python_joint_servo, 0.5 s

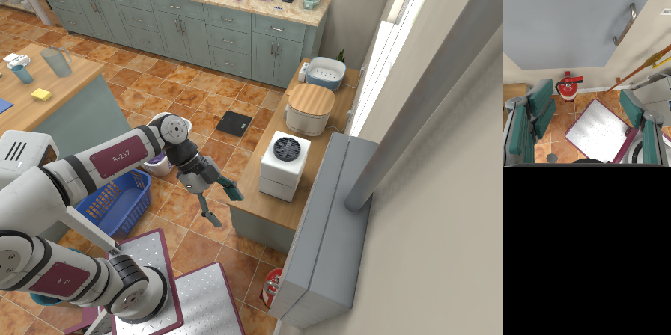R joints -26 -12 6 119 -38 78 91, 456 35 1398, 31 -54 -78, -77 -62 12, 81. Torso joints 564. Camera 402 -271 2028, 22 53 -82, 93 -38 0
arm.servo_j([-0.458, -0.209, 0.110, 2.073, -0.667, 1.364, 1.586])
arm.gripper.move(0.081)
torso.move(0.564)

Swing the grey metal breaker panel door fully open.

arm.servo_j([-0.374, -0.107, 0.143, 2.285, -0.901, 1.308, 2.095])
arm.gripper.move(0.076)
